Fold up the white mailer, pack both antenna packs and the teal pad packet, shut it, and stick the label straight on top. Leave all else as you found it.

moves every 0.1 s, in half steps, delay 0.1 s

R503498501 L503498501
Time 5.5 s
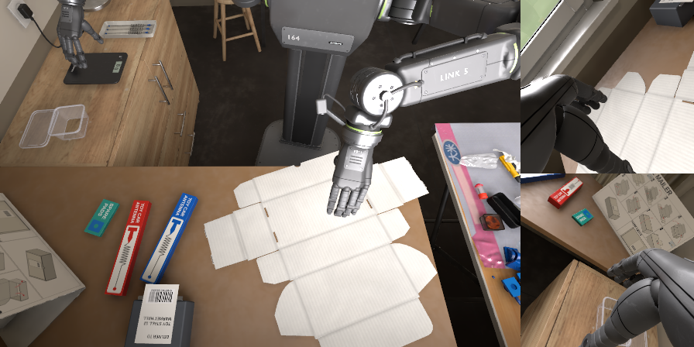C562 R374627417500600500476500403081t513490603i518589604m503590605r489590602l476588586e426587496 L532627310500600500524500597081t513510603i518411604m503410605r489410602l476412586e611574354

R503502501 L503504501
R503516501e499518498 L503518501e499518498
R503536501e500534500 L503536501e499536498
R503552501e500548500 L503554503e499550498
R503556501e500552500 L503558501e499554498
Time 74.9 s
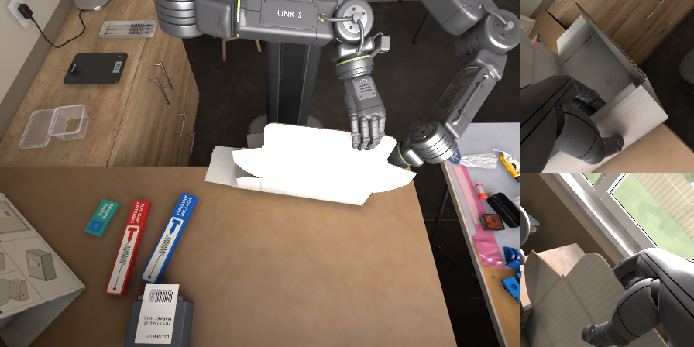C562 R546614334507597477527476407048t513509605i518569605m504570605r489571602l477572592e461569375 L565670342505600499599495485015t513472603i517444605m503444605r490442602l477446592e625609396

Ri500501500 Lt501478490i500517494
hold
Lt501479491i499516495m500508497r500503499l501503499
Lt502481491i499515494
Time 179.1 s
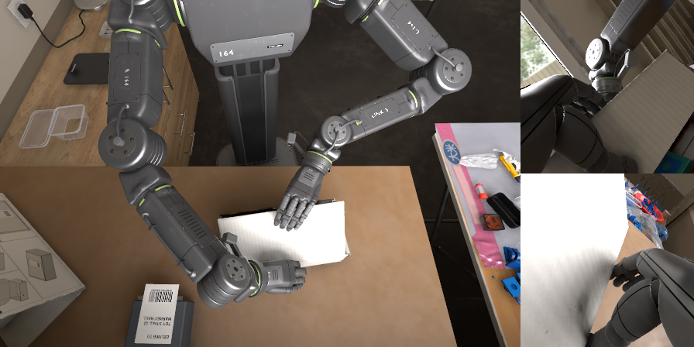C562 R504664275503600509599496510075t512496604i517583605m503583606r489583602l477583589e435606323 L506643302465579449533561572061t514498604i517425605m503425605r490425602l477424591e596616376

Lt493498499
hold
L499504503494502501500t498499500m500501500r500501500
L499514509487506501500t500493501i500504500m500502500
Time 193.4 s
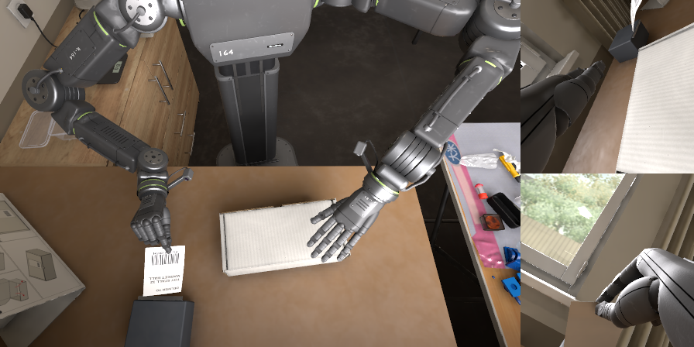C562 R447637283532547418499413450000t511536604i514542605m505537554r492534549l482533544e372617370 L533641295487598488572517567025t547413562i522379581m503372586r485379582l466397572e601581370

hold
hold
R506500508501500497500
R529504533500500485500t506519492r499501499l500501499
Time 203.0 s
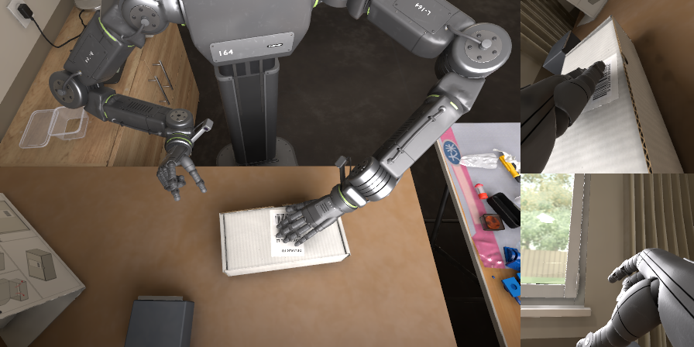C562 R455631311548531418460424448053t512495604i512584605m506537562r492534555l482533550e375628384 L523666305493600497591508540026t547413562i522379581m503369582r485378582l466397572e595593363

L500472504m501501502
L496458521r500500499
L492464551m501502503r500499498
L492486562m500502502e518472516
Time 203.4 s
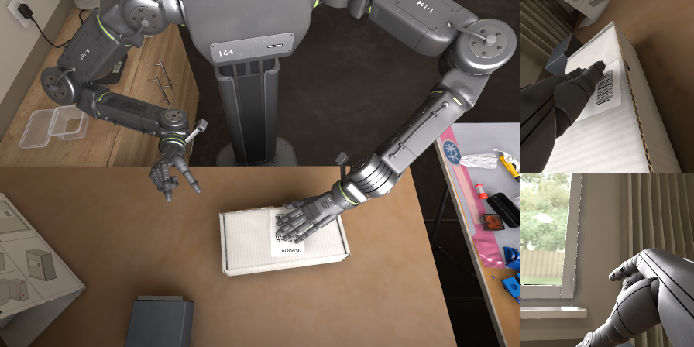C562 R453630310547531417460424449055t512493604i512585605m506537562r492534555l482533550e372624384 L523662307493600497591507540026t547413562i522379581m504370584r485378582l466397572e596592364

L495512548r500498498
L498530525
L500538511
L500532504r500499499
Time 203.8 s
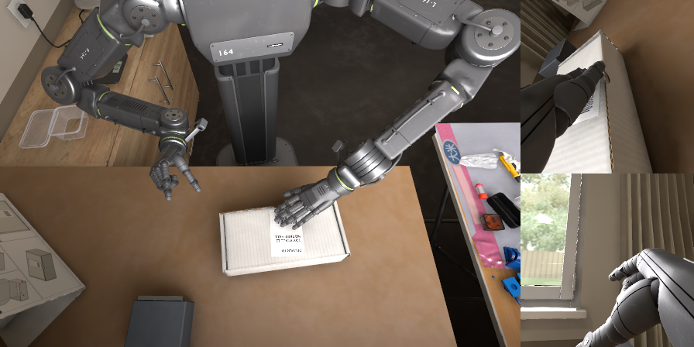C562 R453630310547530417460424449055t512493604i512585605m506537562r492534555l482533550e372624384 L522664315494600497592507540025t547413562i522379581m504372586r485377581l466397572e598589366

L500520504
L502498504m500501502r500501501
L508472503
L519448503i500501501m501504504r500501501
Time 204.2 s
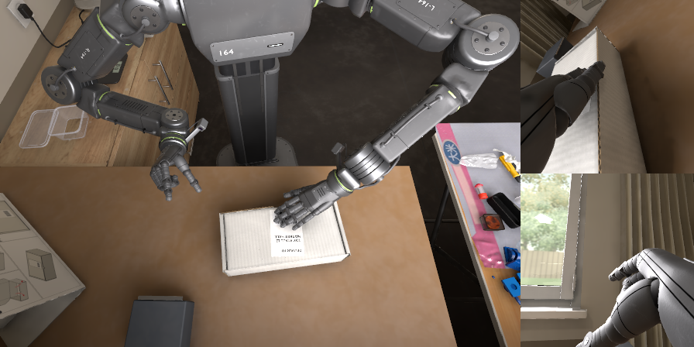C562 R453630310547531417460424449055t512493604i512585605m506537562r492534555l482533550e372624384 L522666315493600497591508540027t547413562i522379580m503368582r485377580l466397572e598591366

L537436504m500503503r500501501
L560438507m500501501
L581444506e541478559
L599452507e543482569
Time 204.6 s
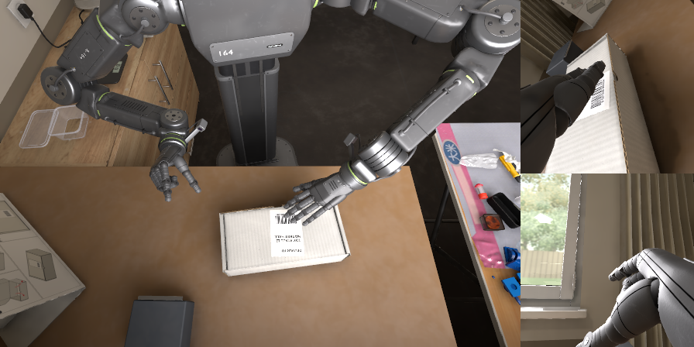C562 R453630310547530417460424449055t512493604i512585605m506537562r492534555l482533550e372624384 L529656315494600497592507540025t547413562i522380581m504371586r485378582l466397572e602587371

L607454506
L612456506
L614456507
L614458507
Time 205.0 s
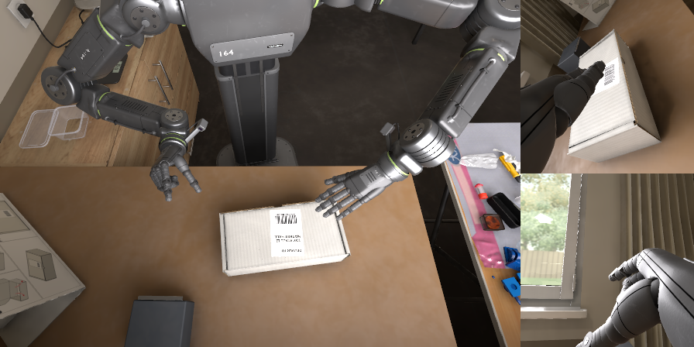C562 R453630310547531417460424449055t512493604i512585605m506537562r492534555l482533550e372624384 L547649316494600497592507540025t547413562i522380581m504371586r485378582l466397572e609585383

L614458507
L593464508
L557478506
L525490502
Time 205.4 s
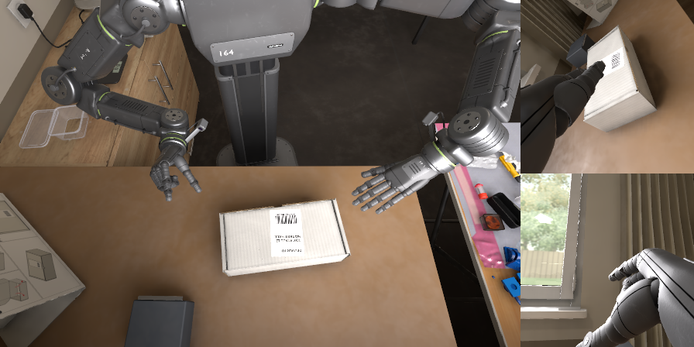C562 R453630310547531417460424449055t512493604i512585605m506537562r492534555l482533550e372624384 L565642317493600497592507540025t547413562i522380581m504371586r485378582l466397572e613584393

hold
L500498500500500500500
hold
hold
hold
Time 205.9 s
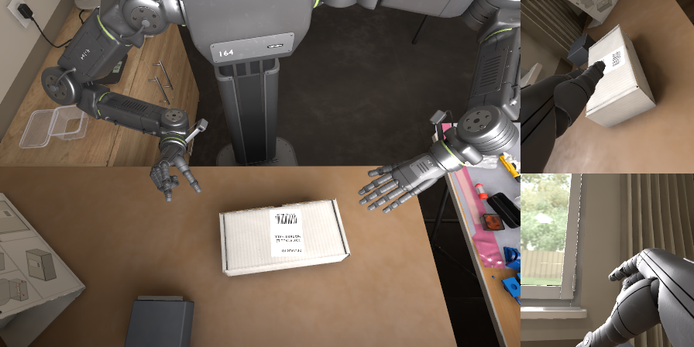C562 R453630310547531417460424449055t512493604i512585605m506537562r492534555l482533550e372624384 L567641317493600497592507539025t547413562i522380581m504371586r485378582l466397572e613584394

hold
R499498503
R500498504
hold
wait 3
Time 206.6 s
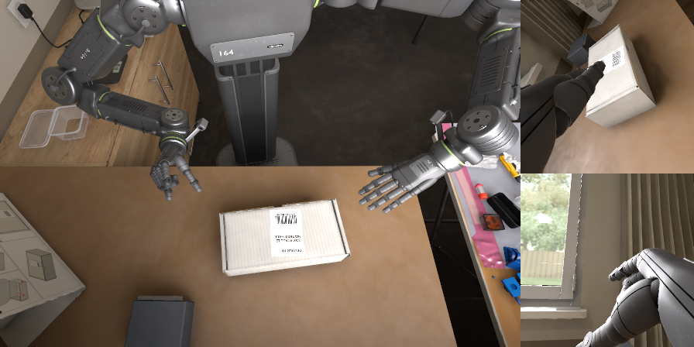C562 R453630310547531417460424449055t512493604i512585605m506537562r492534555l482533550e372624384 L567641317493600497592507539025t547413562i522380581m504371586r485378582l466397572e613584394

hold
hold
hold
hold
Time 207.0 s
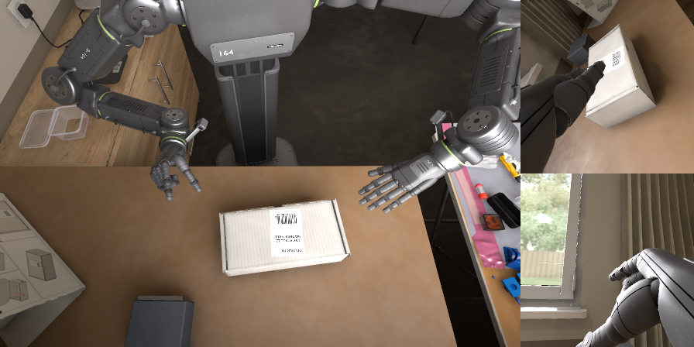C562 R453630310547531417460424449055t512493604i512585605m506537562r492534555l482533550e372624384 L567641317493600497592507539025t547413562i522380581m504371586r485378582l466397572e613584394

hold
hold
hold
hold
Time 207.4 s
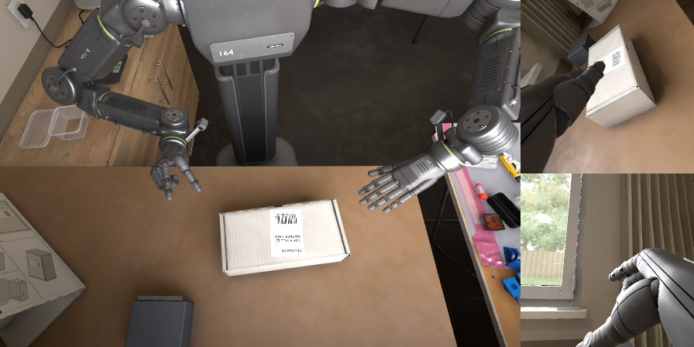C562 R453630310547531417460424449055t512493604i512585605m506537562r492534555l482533550e372624384 L567641317493600497592507539025t547413562i522380581m504371586r485378582l466397572e613584394

done
